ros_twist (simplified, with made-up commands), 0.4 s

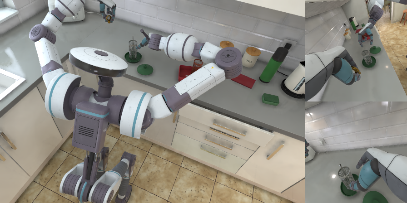R 691 -15 1075, 15 67 -73, 97 -23 0, 34, tips 21 20 153, 21 95 155, 9 54 92. L 765 243 1164, -11 -3 -99, -22 98 0, 2, tips 22 -43 153, 24 -75 155, 9 -56 78. Camera -503 -380 1958, 63 13 -76, 27 -96 6

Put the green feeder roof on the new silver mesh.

right_twist: {linear: {x: -0.124, y: -0.181, z: -0.030}, angular: {x: 0.00, y: 0.00, z: 0.00}}
right_gripper: {position: 0.027}
right_thumb: {thumb_x: -0.001, thumb_y: 0.002, thumb_z: 0.000}
right_index: {index_x: -0.001, index_y: -0.006, index_z: 0.000}
right_middle: {middle_x: 0.000, middle_y: 0.000, middle_z: 0.000}
left_twist: {linear: {x: 0.000, y: 0.000, z: 0.000}, angular: {x: 0.00, y: 0.00, z: 0.00}}
left_gripper: {position: 0.000}
left_thumb: {thumb_x: 0.000, thumb_y: 0.000, thumb_z: 0.000}
left_index: {index_x: 0.000, index_y: 0.000, index_z: 0.000}
left_middle: {middle_x: 0.000, middle_y: 0.000, middle_z: 0.000}
